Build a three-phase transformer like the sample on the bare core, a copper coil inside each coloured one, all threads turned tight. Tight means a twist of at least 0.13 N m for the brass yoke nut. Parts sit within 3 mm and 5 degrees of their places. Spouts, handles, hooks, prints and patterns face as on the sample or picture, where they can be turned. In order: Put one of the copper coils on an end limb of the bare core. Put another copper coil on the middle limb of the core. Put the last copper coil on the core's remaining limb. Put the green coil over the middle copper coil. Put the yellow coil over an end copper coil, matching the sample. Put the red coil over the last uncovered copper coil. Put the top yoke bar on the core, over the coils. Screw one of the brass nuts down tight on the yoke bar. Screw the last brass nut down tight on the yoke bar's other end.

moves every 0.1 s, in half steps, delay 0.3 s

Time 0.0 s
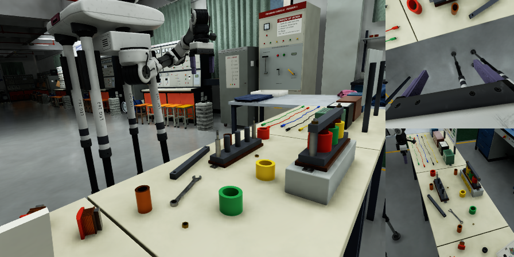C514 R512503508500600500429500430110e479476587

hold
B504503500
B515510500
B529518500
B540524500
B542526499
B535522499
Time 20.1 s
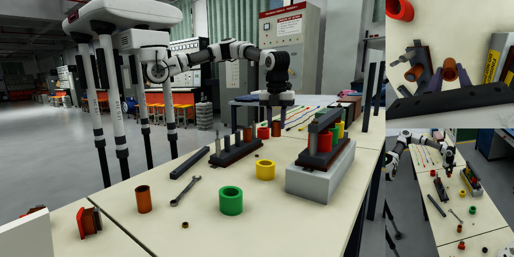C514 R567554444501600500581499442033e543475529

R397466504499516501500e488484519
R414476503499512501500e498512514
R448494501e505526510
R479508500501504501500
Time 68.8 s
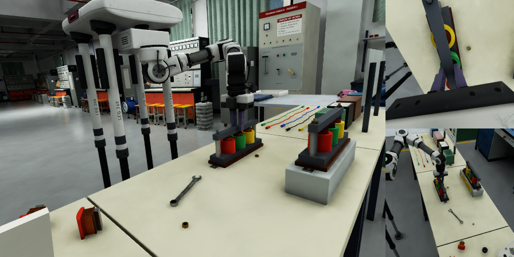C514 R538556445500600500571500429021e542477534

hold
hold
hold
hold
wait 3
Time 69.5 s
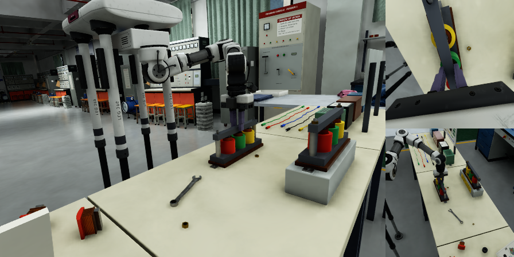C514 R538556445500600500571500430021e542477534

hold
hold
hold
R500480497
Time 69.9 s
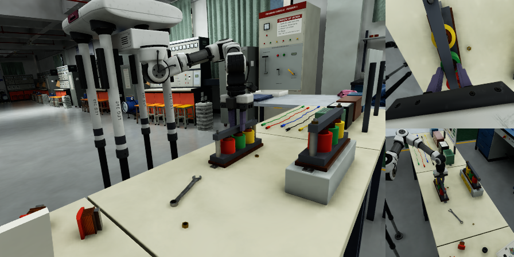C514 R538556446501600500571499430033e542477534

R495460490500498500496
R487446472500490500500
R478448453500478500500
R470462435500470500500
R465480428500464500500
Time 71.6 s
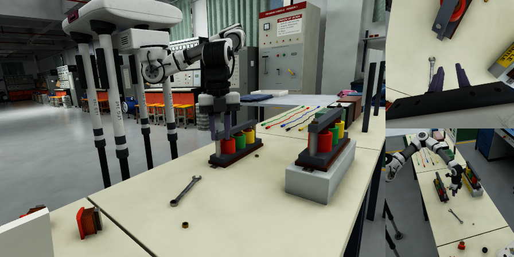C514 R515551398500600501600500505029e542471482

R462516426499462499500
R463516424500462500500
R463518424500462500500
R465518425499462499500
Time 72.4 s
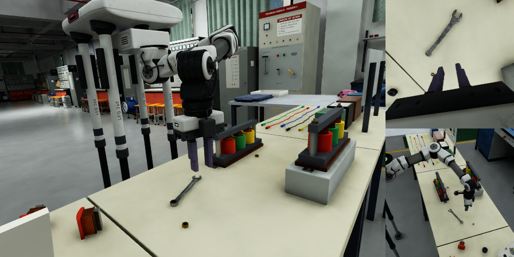C514 R499558366500600500583500556029e528478450

R470538438500464500500
R476542449500470500500
R486536468499482499500
R494526486
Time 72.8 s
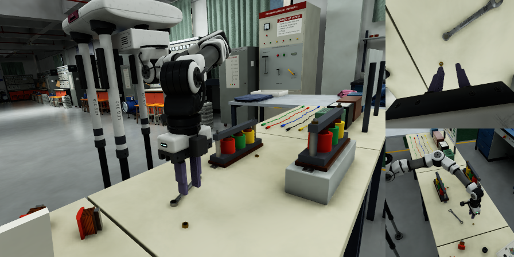C514 R493563354500600500568500574029e520483440

R501512496
R500504497
R499500499
hold
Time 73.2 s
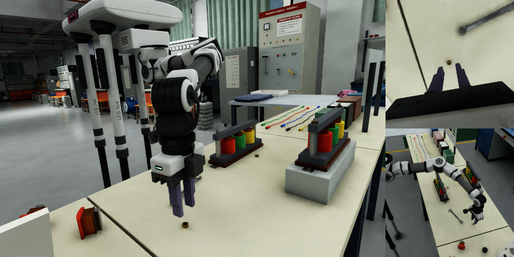C514 R490570348500600500559499581029e513490433

hold
hold
R500514500499498501500
R500528500
R499538501
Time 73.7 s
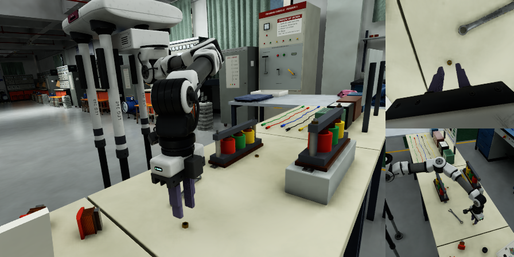C514 R490570348500600500559500581029e513490433

R497538500
R499528499
R500516500
R501506501
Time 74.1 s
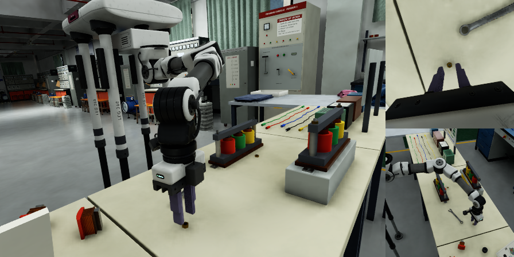C514 R490576348500600500559501581029e513493432

hold
hold
hold
R500500500500500500471
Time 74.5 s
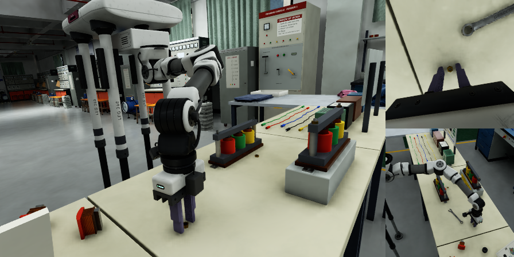C514 R490579348500600500559501581029e513494432

hold
hold
hold
hold
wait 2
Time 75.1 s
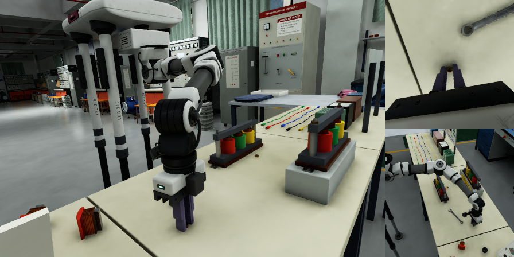C514 R490579348500600500559501581012e513494432

hold
R503486511500494500500
R508474526500486500500
R516464544500476500500
R522462560501466501500
R525460568501460501500
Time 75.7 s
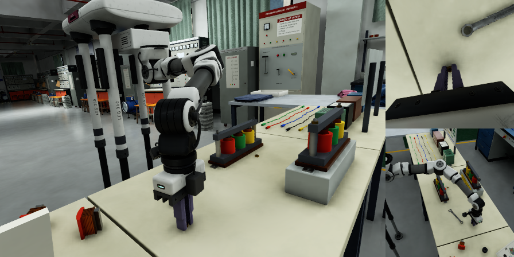C514 R490577349500600499556501583012e515492434

R525462571501460501500
R525466571500460500500
R525466571500460500500
R525466571501460501500
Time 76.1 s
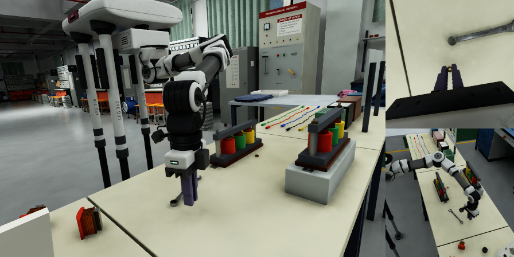C514 R494570360500600499538501592012e523485442

R525466571501460501500
R525468571501460501500
R522468571501460501500e532482569
R522466571501460501500e539506576
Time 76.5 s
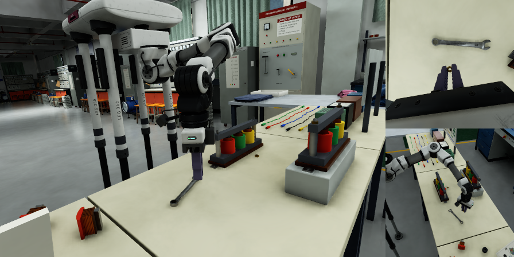C514 R500563376500600499507501600012e532472458

R525466571500460500500e537510576
R525468571501460499500e532506578
R525468571503460500500e524498575
R525468571501460501500e514484577
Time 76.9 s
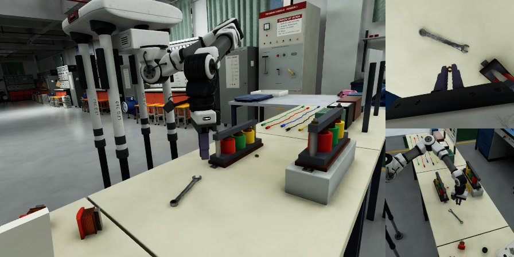C514 R505556391500600499478501598012e539470474

R525468571501460501500e513486581
R525468571500460500500e514502583
R523470570500460500500e508498580
R523474570501462501500
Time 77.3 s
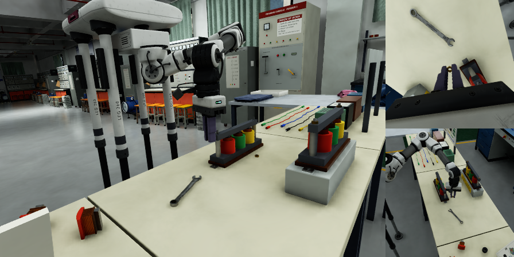C514 R510550404500600500454500589012e543469486

R523478564501466501500
R514494542501478501500
R507508517501490499500
R501512501
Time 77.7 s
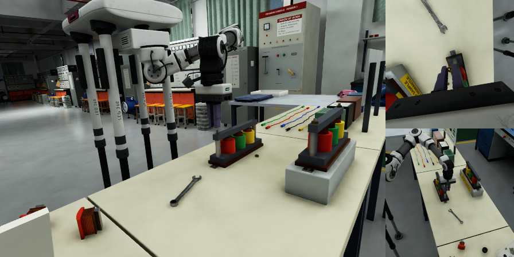C514 R515543419500600499431500572012e544467503

hold
hold
R500500500
hold
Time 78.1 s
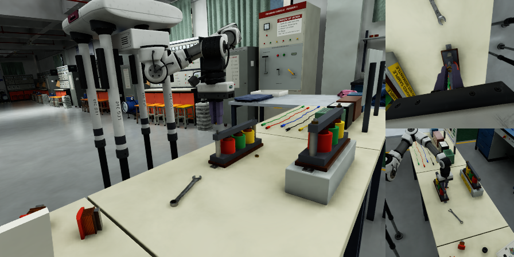C514 R517544424500600500424500565012e543466509

hold
R500508500500496500500
R500516500500492500500
R500520500500490500500
R500518500500490500500
R500514500
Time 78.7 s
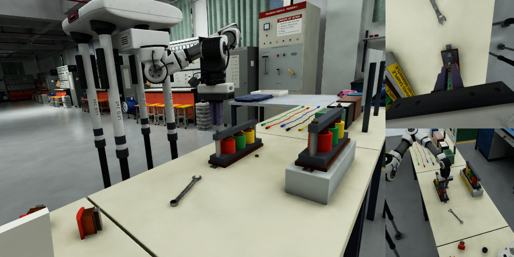C514 R517545424500600500422500563012e544466508

R499510499
R500508500
R500508500
R500508500
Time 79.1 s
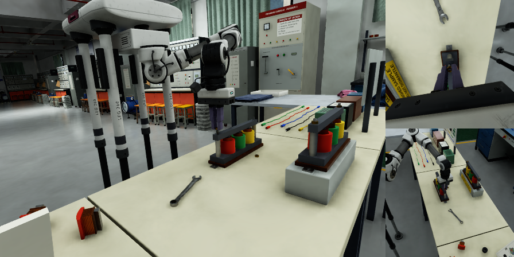C514 R517548424500600500419500559012e544467508

R500508500
R500508500
R500506500
R500504500
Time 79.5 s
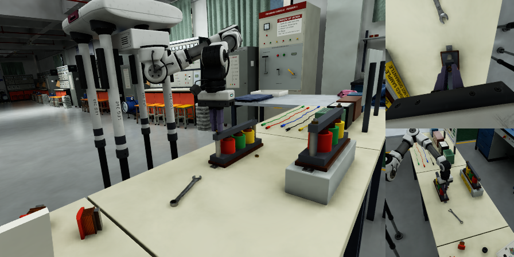C514 R517550424500600500419500559012e544468507

R500504500
hold
hold
R500504500500546500500
R500504500500592500500
